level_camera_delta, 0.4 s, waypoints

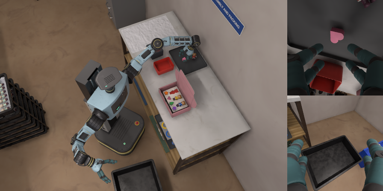R -262 1582 247, 79 53 -30, -23 -20 -95, 112, tips 19 -66 131, 19 66 131, -19 66 131, -19 -66 131. L 288 1652 1191, -31 95 0, 56 18 -81, 43, tips 19 30 131, 19 -29 131, -19 -29 131, -19 29 131. Base. Camera 2519, -3 89 45, 100 3 0

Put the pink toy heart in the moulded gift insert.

R500500500500500500500 L501537504500500498501i500500500m500500500r500500500 B500500500
